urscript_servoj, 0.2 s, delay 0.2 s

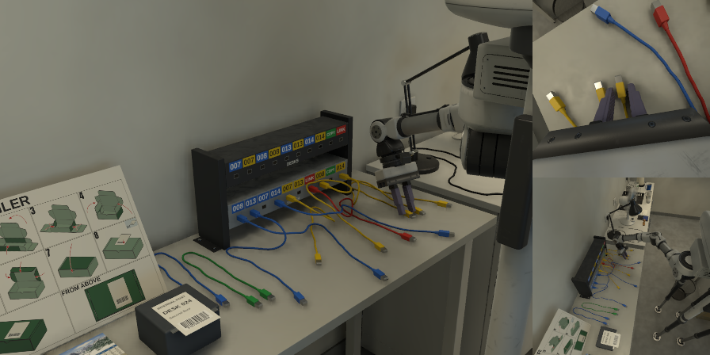R joints 66 84 -110 63 99 -98 -169, 645 -341 778, -47 12 -88, 25 97 0, 24. Torso joints 665. Camera -183 848 1457, 71 -60 -38, -65 -76 -3
servoj([1.1590, 1.4702, -1.9184, 1.1006, 1.7325, -1.7097, -2.9494])
rq_move(199)
set_torso([0.665])

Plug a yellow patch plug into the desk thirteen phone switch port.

servoj([1.1597, 1.4708, -1.9181, 1.1019, 1.7326, -1.7094, -2.9490])
rq_move(251)
